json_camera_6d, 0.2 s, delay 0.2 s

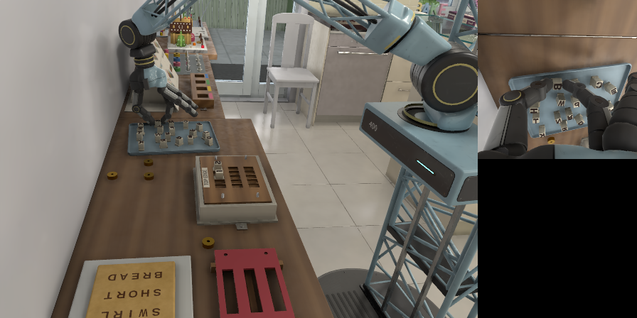R -269 -135 1258, 10 86 50, 99 -13 4, 16, tips 0 -21 176, 30 125 157, 0 19 178, -30 125 157. Base. Camera 545, 7 -87 -48
{"arm": {"position": [-0.269, -0.135, 1.258], "rotation": [-0.100, -0.491, 0.866, 0.990, -0.135, 0.038], "gripper": 0.016, "thumb": [0.000, -0.021, 0.176], "index": [0.030, 0.125, 0.157], "middle": [0.000, 0.019, 0.178], "ring": [-0.030, 0.125, 0.157]}, "base": [0.000, 0.000, 0.000]}

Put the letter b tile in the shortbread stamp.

{"arm": {"position": [-0.267, -0.146, 1.251], "rotation": [-0.100, -0.491, 0.866, 0.990, -0.135, 0.038], "gripper": 0.000, "thumb": [0.000, -0.016, 0.175], "index": [0.030, 0.112, 0.167], "middle": [0.000, 0.012, 0.177], "ring": [-0.030, 0.112, 0.167]}, "base": [0.000, 0.000, 0.000]}
